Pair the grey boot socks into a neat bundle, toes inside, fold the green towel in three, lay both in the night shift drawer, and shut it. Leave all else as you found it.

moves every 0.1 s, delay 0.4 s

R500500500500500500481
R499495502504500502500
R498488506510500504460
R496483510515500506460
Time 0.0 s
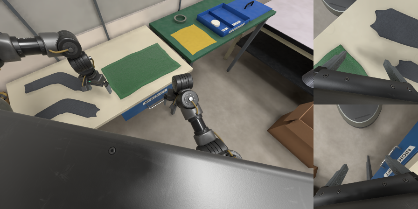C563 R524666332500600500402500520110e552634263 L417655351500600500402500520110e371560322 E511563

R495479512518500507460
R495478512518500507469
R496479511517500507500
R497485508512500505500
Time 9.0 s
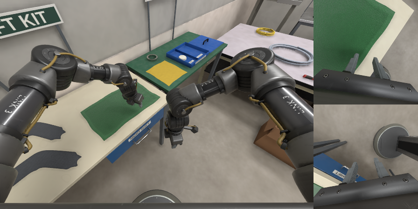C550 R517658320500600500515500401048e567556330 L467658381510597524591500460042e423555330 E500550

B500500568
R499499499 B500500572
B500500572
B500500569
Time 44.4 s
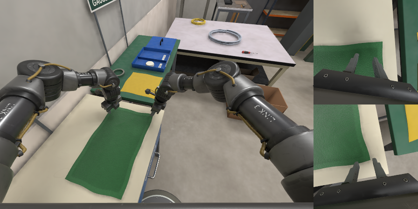C550 R490667373469595509526500596040e549567328 L426665378474595518558500582042e411565327 E500550

R498507498 L499511503
R498504496501500500483 L498504498501500500486
R499504496 L496503497
R499504497500500500490 L496503498500500499490
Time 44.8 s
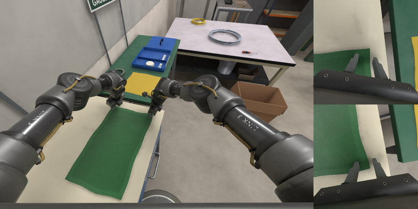C550 R486675375470595508526501596040e538577324 L426674391471593520558500582042e430577327 E500550

R499504495 L497503497
R499504495500500499493 L497503496500500500493
R499504494 L496503495
R499505495500500500503 L496503495
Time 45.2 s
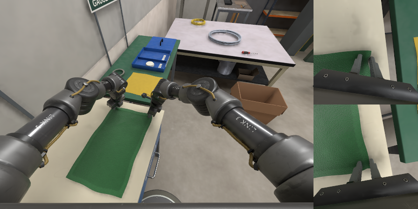C550 R485676375470595509526500596023e538577324 L425676391470593521558500582024e431579327 E500550

hold
hold
hold
R501504498499500499495
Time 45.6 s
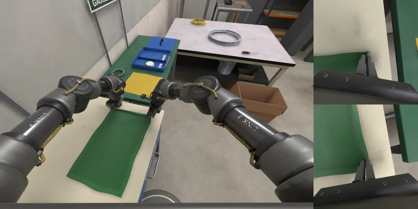C550 R485675373470595508526500597005e539577325 L424676390470593521558500582005e427578327 E500550

hold
hold
hold
hold
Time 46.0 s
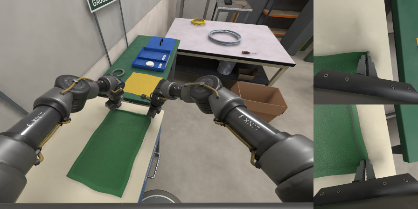C550 R484675372470595509526500597006e540576325 L423676389471593521558499582005e425577327 E500550

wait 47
R498491491 L496490491500498499500e476490500
R496476481501501499500 L493476481501495497500
R491464470 L490463471504491495500
R489460460502500499500 L488460459505488494500
R487466452502500499500e513477506 L486464451505485493500
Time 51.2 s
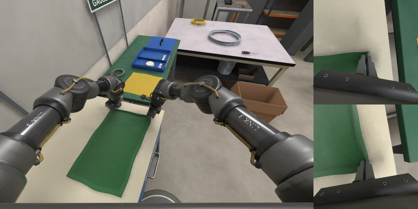C550 R484675372470595508526500597004e540576325 L424676389471593521558499582005e425577327 E500550

R486476448502500499500e504486503 L485474447505484492500
R484491446502500498500e494497499 L484490445505483492500
R484503446502501498500e485505497 L484503444505483491500
R484516445502501498500e479514495 L484515444505483491500
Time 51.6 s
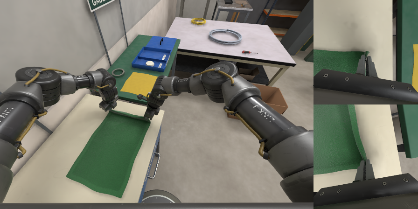C550 R481663360471595510527498596003e549565328 L420664377474594522548493588005e403566324 E500550

R485525447502500499500e474522492 L485523446504483491500
R486527453502500499500 L487526452503485492500
R489526460502500499500 L489526459503487494500
R492522467 L491522466502490495500e481513478
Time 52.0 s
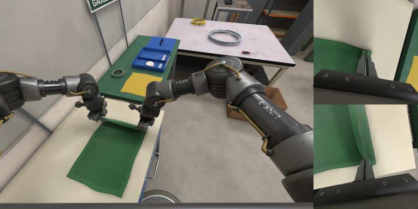C550 R475658338473595514527494596003e548563328 L414659355479595524525482595005e381564314 E500550

R494516475501500499513e487523490 L493516474502492496511
R497509486e494515494 L496509486501495497500
R499503494 L499503495
hold
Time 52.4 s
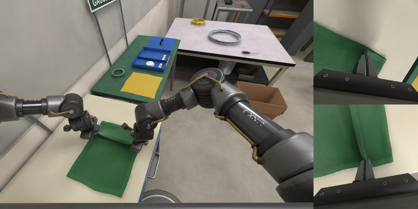C550 R469668319475595517527490596003e538571325 L409668336484595525502475597005e368572303 E500550

hold
hold
hold
hold
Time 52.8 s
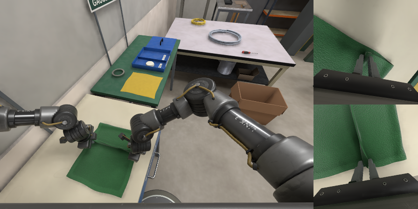C550 R468673312475595518527489596016e535577323 L406673329486596526493473596016e364574298 E500550

hold
hold
hold
R498497493500500500524 L498497492500500500524
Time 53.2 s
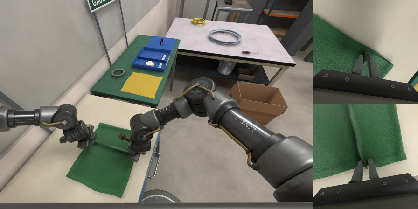C550 R467672312475595518527489596016e534577322 L406672329486596525494473596016e364574298 E500550

R497493486500501500500 L498493486500501500500
R500488482497505499500 L504488486497508501500
R505485482494511497500 L513484491494516502500
R513485480492515496500 L529484497491524502500
R521486476491518495500 L542486501489528502500
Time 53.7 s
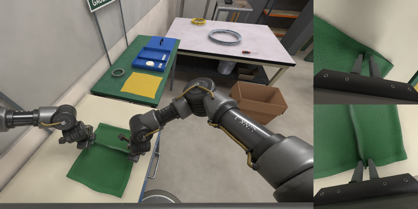C550 R467672310475595517527490596016e534577322 L406672326486596525494474596027e363574297 E500550

R527487472490520494500 L551487504489531502500e539492537
R529490470490521493500e496491501 L554490505490531501500e544487538
R531492469491521492500e494486501 L556492505491530500500e548486537
R532494469492521492500e493484501 L557494506491529499500e549490532
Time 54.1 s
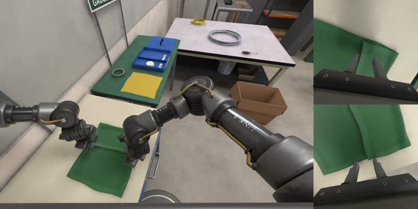C550 R470666302482597513542496590040e532575322 L414666324490598520519482597040e366571300 E500550

R531496472493519492500e495487501 L556496507492527498500e548494526
R530499474494517493500e498495500 L554499508493525498500
R525503478495513494500e501503500 L547502507495519498500
R520505482497508496500 L538505506497512498500
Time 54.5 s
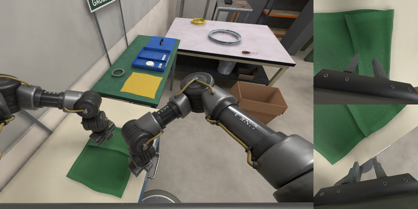C550 R482662289493600503567502574040e530572322 L436662326495599509559496581040e383566315 E500550

R511504490 L521504503
R504501496
hold
L499500500500500500500
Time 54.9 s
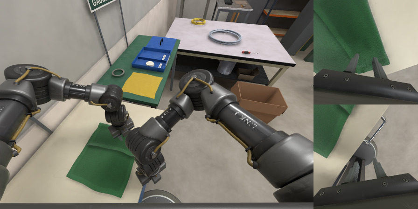C550 R493662279502600496582500557040e529569323 L457662328499600501581500558040e402565324 E500550

hold
hold
hold
hold
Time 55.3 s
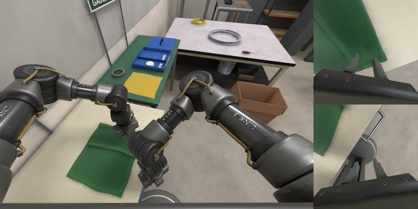C550 R495662278503600496583500556040e530571323 L461663329500600500583500556040e407566326 E500550

B500500506
B499500517
B499500531
R499500499 B498500543
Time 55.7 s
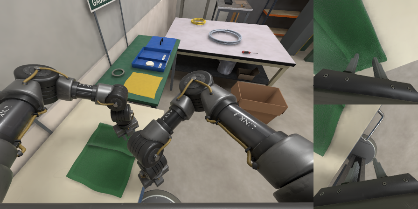C550 R495662278503600496583500556040e530571322 L460663329500600500583500556040e407566326 E500550

L498500499 B498500553
L498500499 B498500562
R499500499 B498500569
B497500572
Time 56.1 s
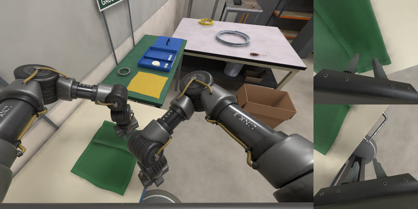C550 R495662278503600496583500556040e531571322 L460663329499600500583500556040e408566327 E500550

B497500575
L500499499 B497500576
B497500574
B497500571
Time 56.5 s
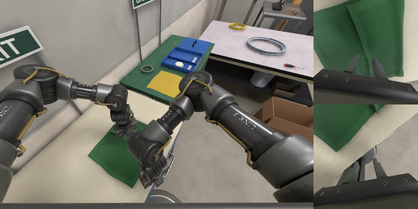C550 R495662278503600496583500556040e533571321 L460663329500600500583500556040e410566328 E500550

B497500565
B497500558
B498500548
R501500500 B499500537
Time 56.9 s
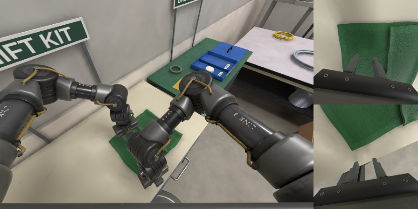C550 R495662278503600496583500556040e533571322 L460663329500600500583500556040e410566328 E500550

B499500526
L502500501 B499500513
hold
L502500500
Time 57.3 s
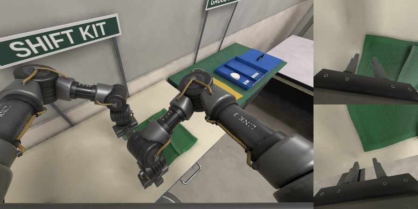C550 R495662278503600496583500556040e531571322 L460663329500600500583500556040e408566327 E500550

R501500500
hold
hold
hold
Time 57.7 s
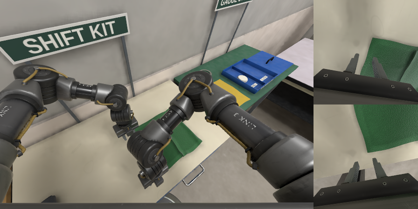C550 R495662278503600496583500556040e530571322 L460663329500600500583500556040e407566326 E500550

hold
R499511508502499501500 L498510509500499500500
R498522516503499502500 L495521519
R497528519503499502500 L494527522500499500500
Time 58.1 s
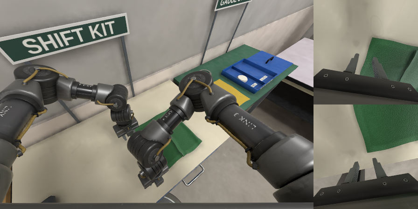C550 R495663278503600496583500556040e530571322 L461663329500600500583500556040e407566326 E500550

R497526518502499502500 L494526520500499500500
R498522511 L496523513
R500517505500500501491 L499518507500499500491
R501510502 L502509503501500500500
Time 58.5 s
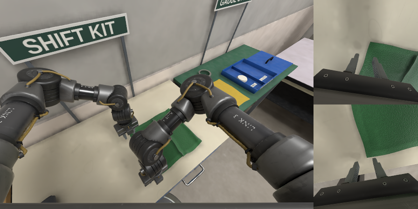C550 R494668282501600499582500557040e531574323 L459668334500600500582500557040e407569326 E500550

R503504503501500500482 L503503502501500500485
R505504504500500500500 L503504503
R503504503499500501489 L503504503499500500490
R504504504 L504503504
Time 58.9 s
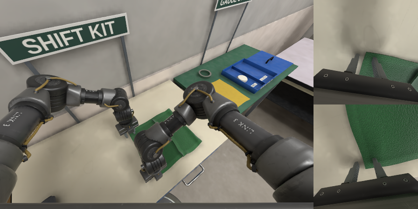C550 R494676286500600500582500558040e535580322 L458676339500600500581500558032e409575325 E500550

R505504503499500500492 L504503504500500500492
R506504504 L505504504
R505504503 L504504504
R505504503
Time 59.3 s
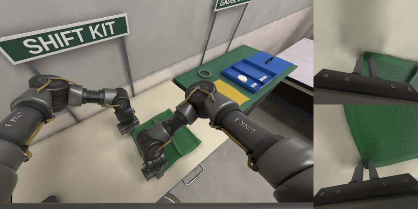C550 R495676288500600500582500558015e536580323 L460676340500600500582500558016e410575325 E500550

hold
hold
hold
hold
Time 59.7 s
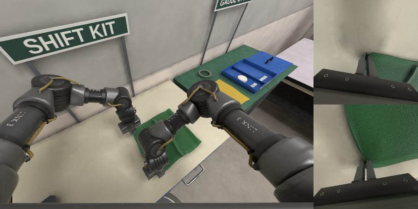C550 R497676289500600500581500558007e539579324 L461676342501600500582499558007e412575326 E500550

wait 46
R509492505 L507491506
R517479511 L515478511502500498500
R525468517500500500495 L525467517503500496495
R531464520 L530464519504500495500
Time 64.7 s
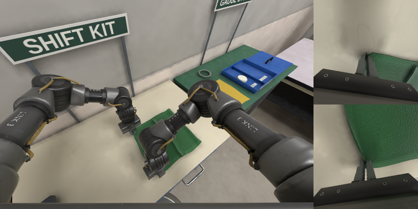C550 R497676289500600500581500558007e539579324 L461676342500600500582500558007e412575326 E500550

R537466523e543463512 L536466522505500494500e516479507
R541473527e551467509 L539473525505500493500e521485506
R543483529e556476504 L542483528505500492500e522494504
R545493531e558485499 L543492529505500492500e526500503
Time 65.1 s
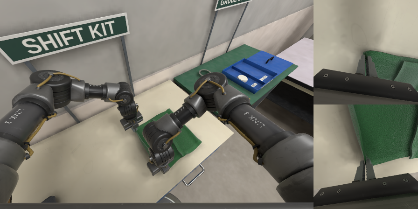C550 R503669292500600500582500558006e545572326 L467669344503600502582496558004e414570326 E500550

R546502531 L544501529506500492500
R546508531 L544507529506500492500
R545515529 L543513528506500492500
R542520528 L541517527506500492500
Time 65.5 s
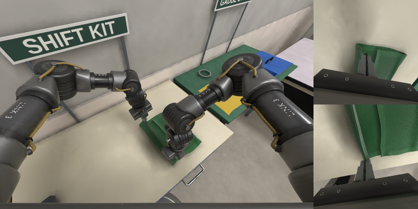C550 R519657303500600500581500558003e565560330 L482657355513599509581485557003e421564329 E500550

R538522525 L536521524506500493500
R532521522 L530522521505499494500
R526518518 L525519517504499495500
R520514514501500500513 L519514513504500496513
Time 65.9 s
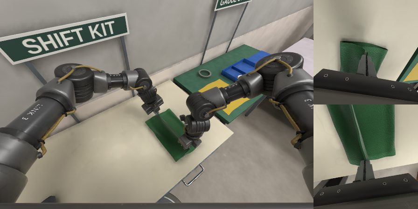C550 R537660315500600500581500558003e588559326 L500659367523596516578472555003e434568329 E500550

R511507507 L510508507
R504502502 L503503503
L500500500
hold
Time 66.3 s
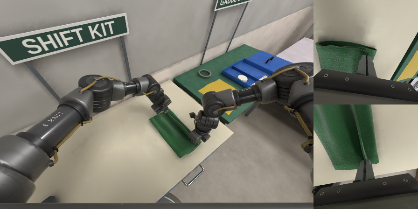C550 R551669325500600500581500558003e600563321 L513668375531593522575462554003e448577325 E500550

hold
hold
R506497504500500500524e501494500 L506497504500500500524
R510494507500501500523 L509492506
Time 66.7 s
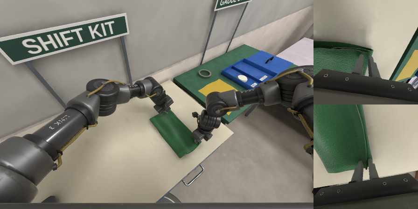C550 R554670327500600500581500558016e603564320 L516669378533591524575460553016e451579324 E500550

R508491505500502502500 L501480501498500502500
R502489500500504504507 L486469494496499505520
R496487498501505505500 L466465488495495504500
R493487496501506506500 L451469482495491502506e440475513
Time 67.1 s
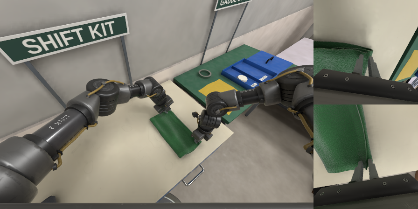C550 R555670327500600500581500558017e603563320 L517669378533591524575459553016e453579324 E500550

R491488495501507507500 L440476477494486499500
R490489495501508508500 L438484473494483497506
R489491493501508509500 L439490468494481497500
R488492492501508509500 L440493465494480497507
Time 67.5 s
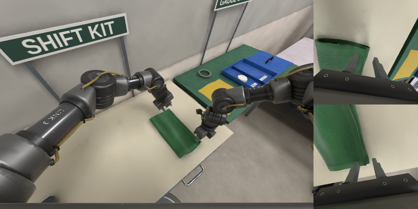C550 R556666328495600501584503554038e607560318 L512659377528594521575465556044e447571327 E500550

R487493491500509509500 L441495463494480496500e432502482
R486493491500509510500 L440496462494480496506e435499478
R485494490500509510500 L441497460494480496500
R485495490500509510500 L443498459494480496506
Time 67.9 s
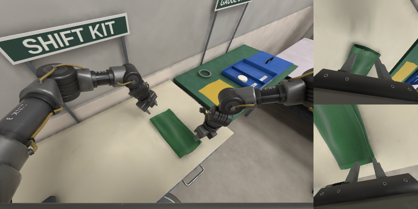C550 R553661326485599503588512545038e615559314 L489651366526594520559468574056e418567328 E500550

R484496490499509510500 L443499458494480496500
R485497490499509510500 L444500457494481497505
R484498490499508510500 L445500456494481497500
R484498490498508511500 L446500455495482497506e451495452
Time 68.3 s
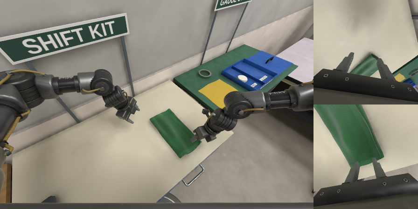C550 R547658322472596506591524534038e620561310 L465649351526595520534472590069e391567319 E500550

R483499489498508511500 L447500455495482496500e453492446
R483499489498508510500 L449501454495482496506
R483499489498508510500 L450502453495482497500
R482500489497508511500 L450502452495482497505
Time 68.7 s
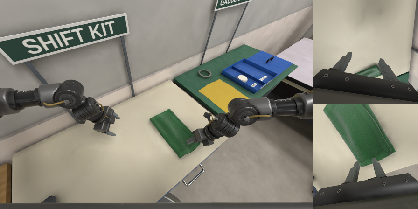C550 R541657318460591510590537522038e624566306 L442648334525595520507478597080e368568303 E500550

R482501488497507511500 L451502451495483497500
R483501489497507510500e503516491 L453502450496483497505
R483501489497507510500e502516491 L456503449496484497500
R483502489497507510500e502518490 L457503447496484497505
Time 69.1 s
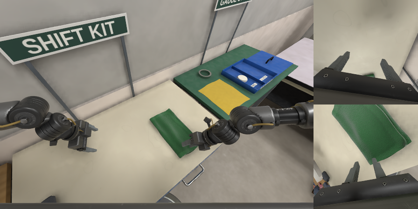C550 R534657314448585512586551510038e627572301 L420649315524595520480484597092e349564279 E500550

R484502490497506510500e501519489 L459504446496485497500
R485502490497505509500e500519490 L462504444496486497503
R485503490497505509500e499518491 L465504441497487497500
R486503491497505508500e498517492 L470505440498490498500e513473439
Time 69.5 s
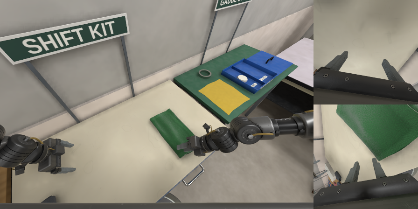C550 R526657310438577514578563499038e628579298 L400650295524595521456491590102e338557248 E500550

R487504492498504506500 L478505440499494499500e516477447
R488505492499502504500 L486505443499497499500e516480457
R489506493499501503500 L493505450e515485465
R491507495 L499504460e513490472
